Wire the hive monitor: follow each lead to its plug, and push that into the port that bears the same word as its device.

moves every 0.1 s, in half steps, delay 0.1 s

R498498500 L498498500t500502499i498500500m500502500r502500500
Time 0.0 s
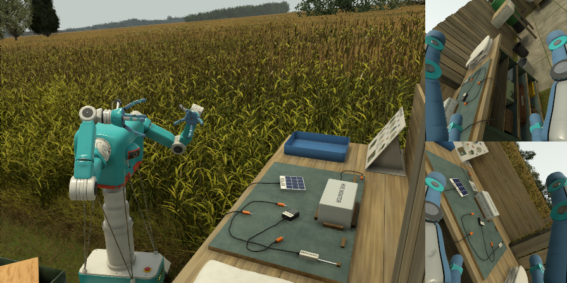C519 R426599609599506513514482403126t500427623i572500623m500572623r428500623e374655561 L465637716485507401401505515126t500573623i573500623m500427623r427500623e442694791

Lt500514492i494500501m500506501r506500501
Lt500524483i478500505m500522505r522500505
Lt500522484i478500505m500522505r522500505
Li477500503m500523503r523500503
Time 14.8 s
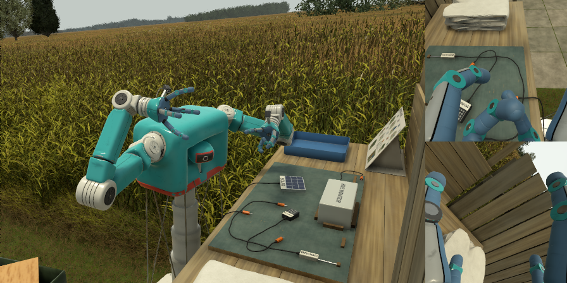C519 R480569513594506468469482407126t500427623i572500623m500572623r428500623e411626495 L549626585477551417424437482067t500598606i518500623m500517579r482500623e586641682

L471538488538444534500
L471538488532442533500
L473538490530438531500
L473538490526436530500
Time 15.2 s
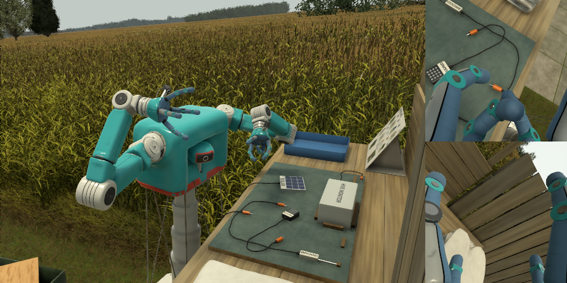C519 R480569513594506468469482407126t500427623i572500623m500572623r428500623e411626495 L544634583495565425452432444067t500598606i518500623m500517579r482500623e586637673

L473540488522434527500e475500420
L473542488521432523500e469500417
L473542488517430521500e476474428
L475544488514428518500e479450436
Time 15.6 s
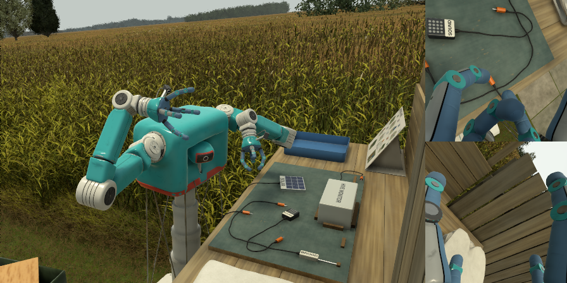C519 R480569513594506468469482407126t500427623i572500623m500572623r428500623e411626495 L539644580515578439500438421067t500598606i518500623m500517579r482500623e581636656

L477546489510428516500e480444443
L477550489506428513500e470446439
L479554489505426511500e462452438
L481558489501426506500e454458437
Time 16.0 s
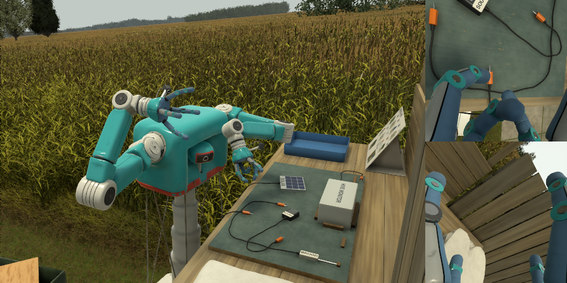C519 R480569513594506468469482407126t500427623i572500623m500572623r428500623e411626495 L535655578534584458547446430067t500598606i518500623m500517579r482500623e576625643

L481560489497426504500e452466441
L485564490496432501500e451470447
L489564490494442497500e452474453
L495560493496462497500e462486466
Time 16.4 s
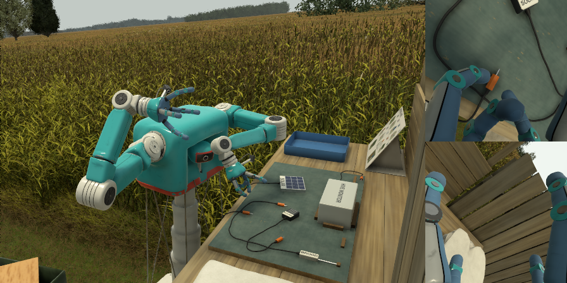C519 R480569513594506468469482407126t500427623i572500623m500572623r428500623e411625495 L532669576550584478576446464067t500598606i518500623m500517579r482500623e566617630

L499552496498482500500e480494483
L502536498e491500493
L500522500
L498510500
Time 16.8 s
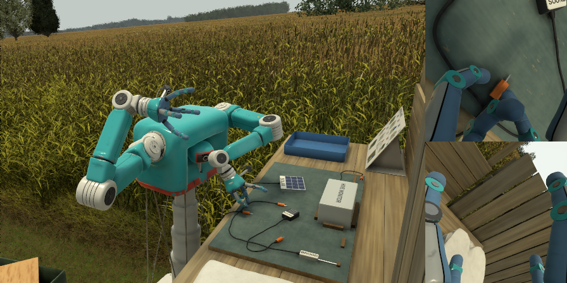C519 R480569513594506468469482407126t500427623i572500623m500572623r428500623e411626495 L533679575553583484579444475067t500598606i518500623m500517579r482500623e560615625

hold
hold
hold
L495504493
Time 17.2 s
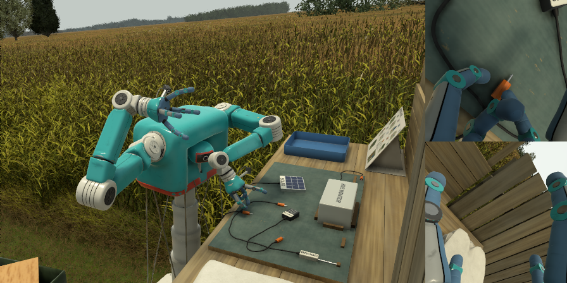C519 R480569513594506468469482407126t500427623i572500623m500572623r428500623e411626495 L532680575553583484579445475067t500598606i518500623m500517579r482500623e560616625

L490510486498502500500
L486512482498504500500
L486512484500504500500
L491506491
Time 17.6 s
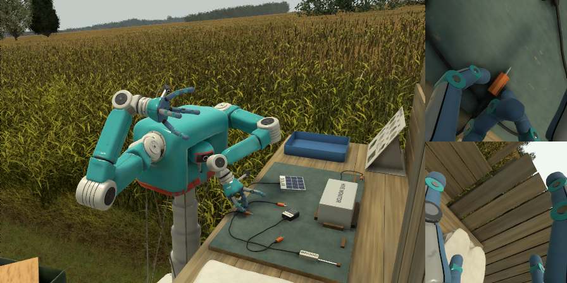C519 R480569513594506468469482407126t500427623i572500623m500572623r428500623e411626495 L530683571553583482579445473067t500598606i518500623m500517579r482500623e557618622

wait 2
L500498500
L500500498
L498504498500502500500
L498506500
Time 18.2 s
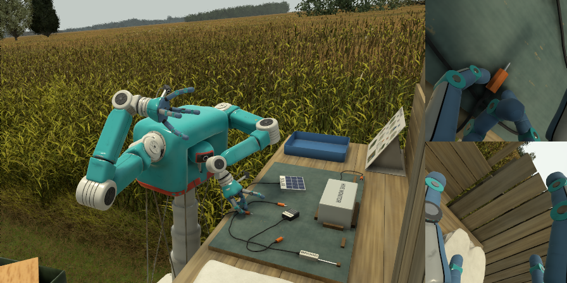C519 R480569513594506468469482407126t500427623i572500623m500572623r428500623e411626495 L530683571552583482579445473067t500598606i518500623m500517579r482500623e557618622

L500508500
L500510502
L498510502
L500498500
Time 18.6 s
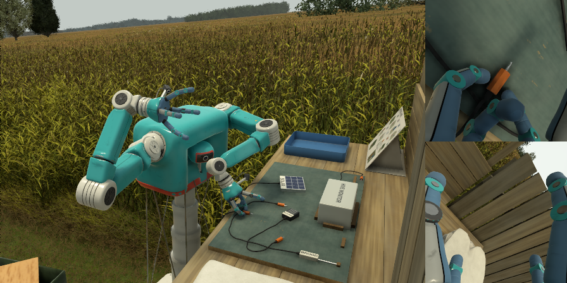C519 R480569513594506468469482407126t500427623i572500623m500572623r428500623e411626495 L530686570552583481579445473067t500598606i518500623m500517579r482500623e557619622

L500498502r499500500
hold
L498498502
Li501500500
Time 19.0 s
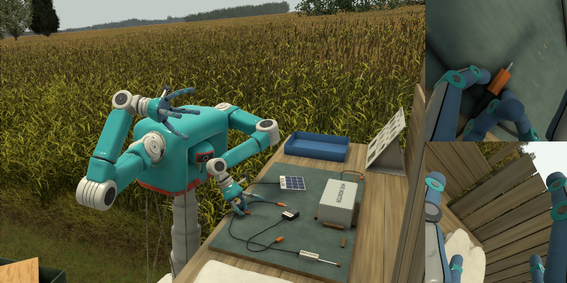C519 R480569513594506468469482407126t500427623i572500623m500572623r428500623e411626495 L530686571552583481579445473067t500598606i518500623m500517579r482500623e557619622

hold
Lr500500501
L500496502
L500494502
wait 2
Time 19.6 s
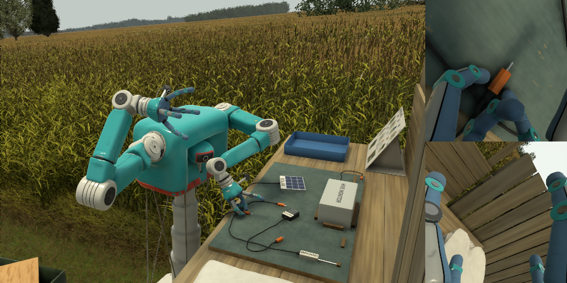C519 R480569513594506468469482407126t500427623i572500623m500572623r428500623e411626495 L530685571552583482579445472067t500598606i519500623m500517579r481500624e557619622

Lr500500499
Li491500500r509500499
hold
hold
hold
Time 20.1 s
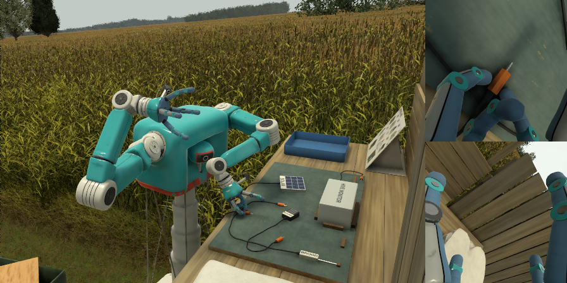C519 R480569513594506468469482407126t500427623i572500623m500572623r428500623e411626495 L530685571552583482579445473067t500598606i514500624m500517579r486500623e557619622

Li496500499r504500499
Li494500499r506500499
Li493500498r507500498
Li491500496r508500497
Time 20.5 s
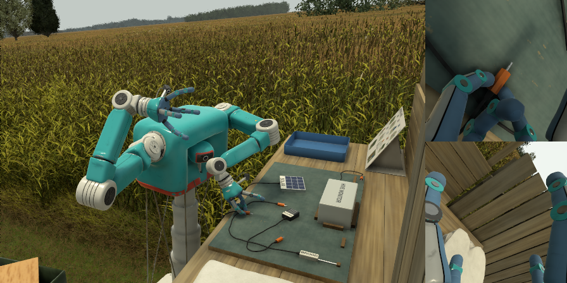C519 R480569513594506468469482407126t500427623i572500623m500572623r428500623e411626495 L530685571552583482579445473067t500598606i512500624m500517579r488500624e557619622

Li490500494r509500495
Lr510500494
hold
hold
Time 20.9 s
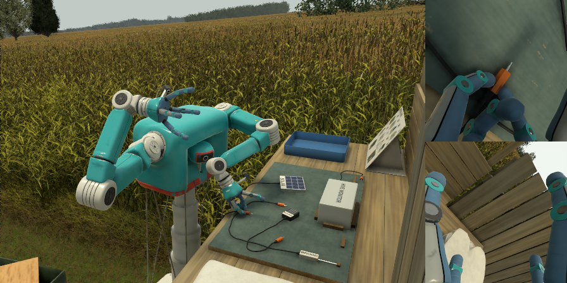C519 R480569513594506468469482407126t500427623i572500623m500572623r428500623e411626495 L530685571552583482579445473067t500598606i511500624m500517579r489500624e557619622

L498504502
L498508502
L498508502i499500500r501500500
Li498500500r502500500
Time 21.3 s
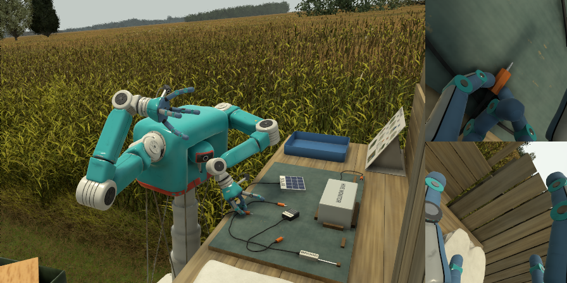C519 R480569513594506468469482407126t500427623i572500623m500572623r428500623e411626495 L530686571553583481578444473067t500598606i511500623m500517579r489500623e556620622

Li497500499
Li495500499r503500499
Li490500497r510500496
Li482500490r517500490
